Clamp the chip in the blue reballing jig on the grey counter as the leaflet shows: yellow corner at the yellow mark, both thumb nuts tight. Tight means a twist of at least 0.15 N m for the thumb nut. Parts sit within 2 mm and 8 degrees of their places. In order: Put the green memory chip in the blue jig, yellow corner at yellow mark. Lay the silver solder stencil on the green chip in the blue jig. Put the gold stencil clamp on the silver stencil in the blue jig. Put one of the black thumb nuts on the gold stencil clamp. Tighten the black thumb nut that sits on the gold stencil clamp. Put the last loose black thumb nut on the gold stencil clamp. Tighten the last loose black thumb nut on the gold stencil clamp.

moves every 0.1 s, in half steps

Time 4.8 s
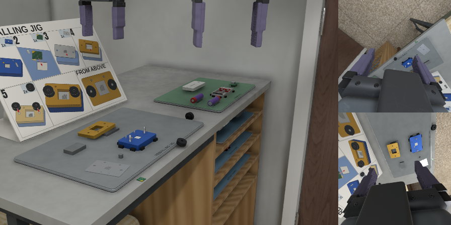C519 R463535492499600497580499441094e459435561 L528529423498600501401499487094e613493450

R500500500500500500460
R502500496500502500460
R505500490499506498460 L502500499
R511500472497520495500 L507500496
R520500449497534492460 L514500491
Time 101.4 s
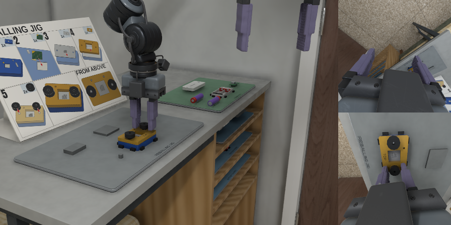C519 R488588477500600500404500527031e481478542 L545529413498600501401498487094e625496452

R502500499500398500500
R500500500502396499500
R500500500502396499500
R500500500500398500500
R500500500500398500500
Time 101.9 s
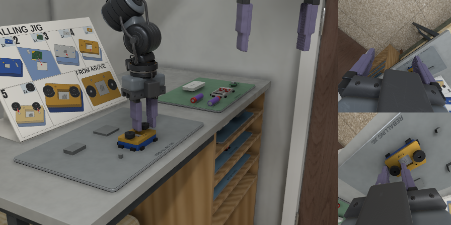C519 R488589477500600500425500434031e472472536 L545529413498600501401498487094e625496452

R500500500500396500500
R499498498500396500500
R500498500500398500500
R500500500500398500500
R500500500500396500500
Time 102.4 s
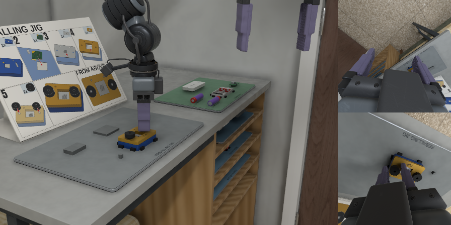C519 R488588477500600500514500401031e467468530 L545529413498600501401498487094e625496452

R500500500500396500500
R500500500500398500500
R502500499500398500500e485482472
R502500499500396500500
R500500500500396500500
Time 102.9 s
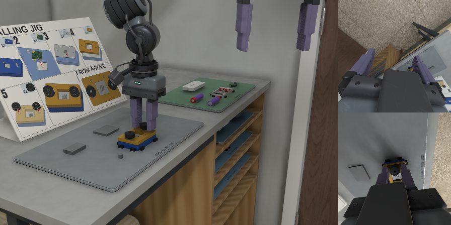C519 R488588477499600500591500458031e463463523 L545529413498600501401498487094e625496452

R500500500502396499500
R500500500502396499500
R499500498500398500500
R500500500500398500500
R500498500500396500500
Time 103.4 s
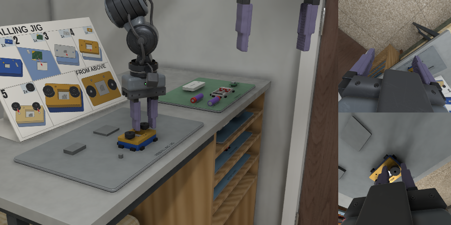C519 R488589477500600500585500553031e460459516 L545529413498600501401499487094e625496452

R500498500499398498500
R500500500500412500500
R500502500500428500493
R500500500502458499500
R498500501500486500493
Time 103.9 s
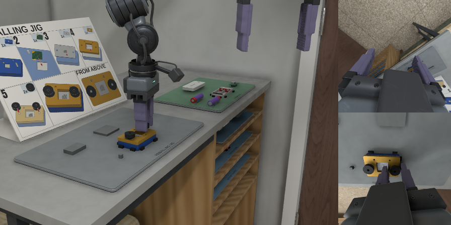C519 R488588477500600500527500596029e459456510 L545529413498600501401499487094e625496452

R501500502500498500493
R500500500500500500493
hold
hold
R502500499500502500493
hold
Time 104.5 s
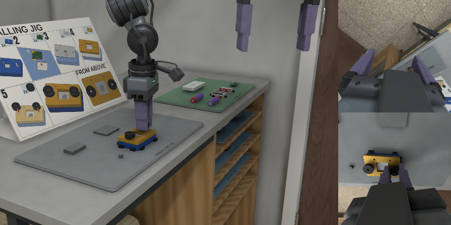C519 R488588477500600500526500597022e459456510 L545529413498600501401498487094e625496452

R502500499500500500500
hold
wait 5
R502500499500518500500
R502500499500540500500
R502500499500568500500
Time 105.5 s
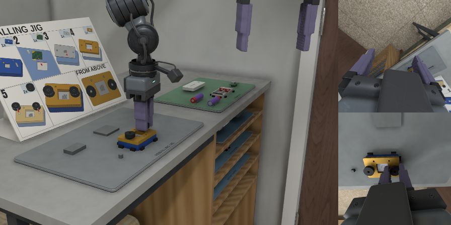C519 R488588477500600500540500592022e459457511 L545529413498600501401498487094e625496452

R501500497500594500500
R501500497499604498500
R501500497499606498500
R501500497500606500500
R501500497500606500500
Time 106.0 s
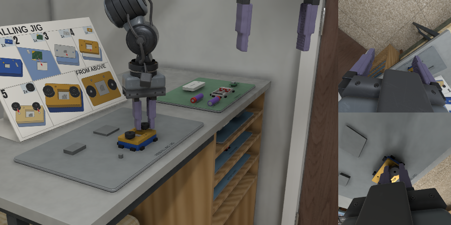C519 R488588477500600500598500520022e461461519 L545529413498600501401498487094e625496452

R501500497500606500500e508512521
R501500497498606501500
R501500497498604501500
R501500497500604500500
R499500498500606500500
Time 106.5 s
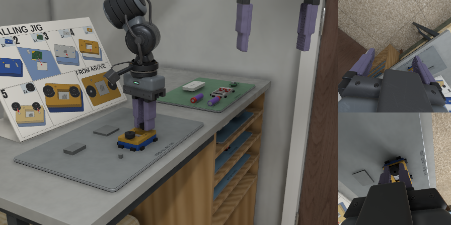C519 R489588477500600500569500428022e464465526 L545529413498600501401498487094e625496452

R499500498500606500500
R499500498500606500500
R499500498500606500500
R499500498500606500500
R500500500500606500500
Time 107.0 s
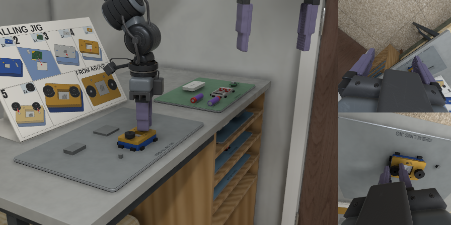C519 R489588477500600500474500403022e469470532 L545529413498600501401499487094e625496452

R500500500500604500500
R500500500500604500500e518514517
R500500500500604500500
R500500500500606500500
R500500500500606500500
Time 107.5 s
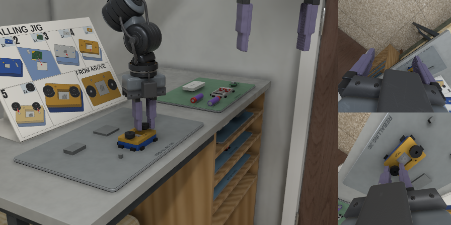C519 R489589477500600500405500470022e475474538 L545529413498600501401498487094e625496452

R500500500500606500500
R500500500500606500500
R502500499500604500500
R502500499500604500500
R502500499500604500500
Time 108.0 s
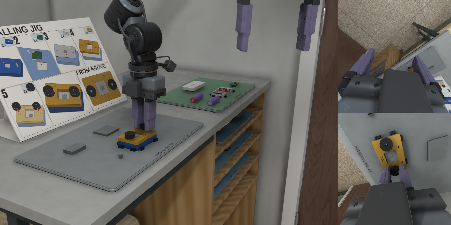C519 R488589477500600500424500565022e486481544 L545529413498600501401498487094e625496452

R502500499500604500500e548524517
R502500499500606500500
R502500499500606500500
R501500497500604500500
R501500497498604501500e570522505
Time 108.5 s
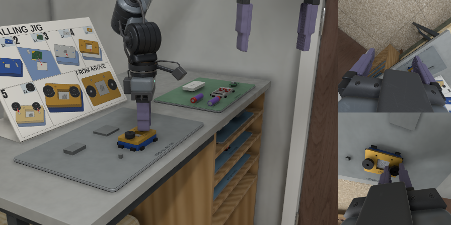C519 R488589477500600500515500599022e503488548 L545529413498600501401499487094e625496452

R501500497498604501500
R501500497498604501500
R501500497498604501500e606524485
R501500497500590500500e612522474
R502500496500572500515
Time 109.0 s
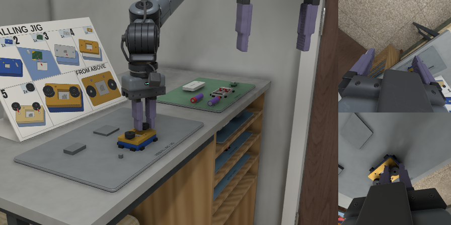C519 R488589477500600500590500543022e528494546 L546529413498600501401499487094e625496452

R501500497500542500508
hold
hold
R501500497500500500500
hold
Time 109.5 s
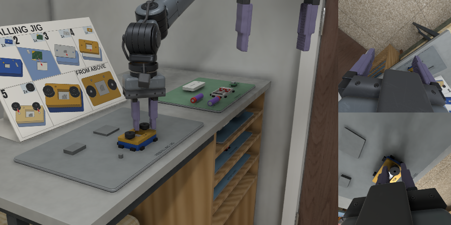C519 R489589477500600500597500525030e533494544 L545529413498600501401498487094e625496452

hold
R500500500500480500500
R500500500500458500500
R498500501500432500500
R500500500500408500500
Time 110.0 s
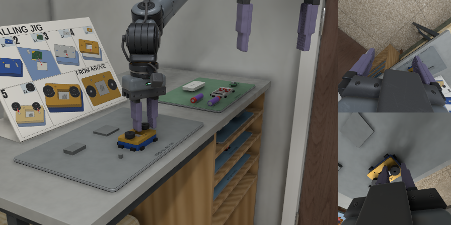C519 R489589477500600500579500561030e528494546 L545529413498600501401498487094e625496452

R499500498500396500500
R499500498499394498500e423484513
R500498500499396498500
R500498500500396500500
R502500499502396499500
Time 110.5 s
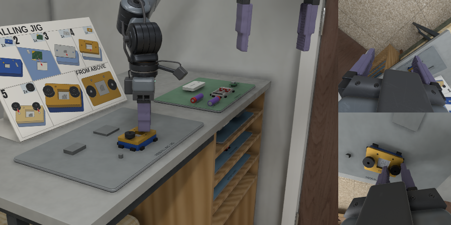C519 R489589477499600500490500599030e507489549 L545529413498600501401498487094e625496452

R500500500502396499500
R500500500499396498500e426472488
R499500503501396497500
R498500501502396499500
R502500499500396500500
